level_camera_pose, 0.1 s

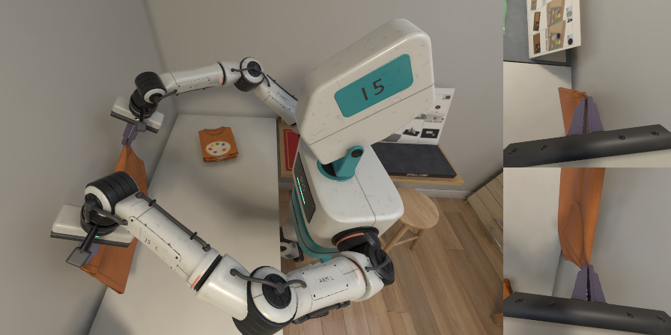R -406 536 560, -58 81 7, -81 -58 -8, 3. L -370 534 181, -56 82 -12, -81 -57 -8, 5. Base. Camera 1675, 1 77 64, 100 -1 0
R398634390442581507419442492003 L407634295444582488419443492005 B500500500

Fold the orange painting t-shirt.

R398634390442581507419442493001 L407633295444582488419442492007
